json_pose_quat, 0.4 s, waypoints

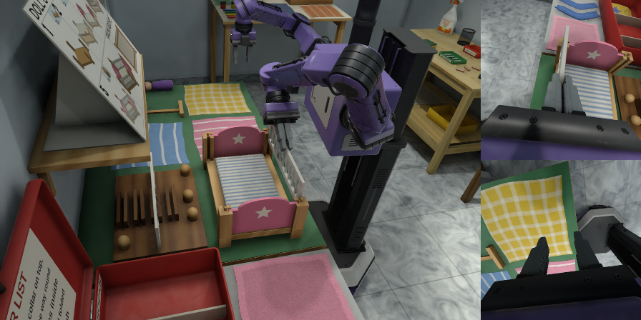R 349 -370 162, 0 0 -100, -100 -9 0, 43. L 305 248 189, -7 82 -57, 100 9 0, 7. Base. Camera 561 1030 793, -13 -76 -63, -99 12 5
{"right": {"position": [0.349, -0.370, 0.162], "rotation": [0.001, 0.737, -0.676, 0.000], "gripper": 0.043}, "left": {"position": [0.305, 0.248, 0.189], "rotation": [0.339, -0.599, -0.655, -0.313], "gripper": 0.007}, "base": [0.000, 0.000, 0.000]}

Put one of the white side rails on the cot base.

{"left": {"position": [0.305, 0.248, 0.177], "gripper": 0.000}, "base": [0.000, 0.000, -0.001]}
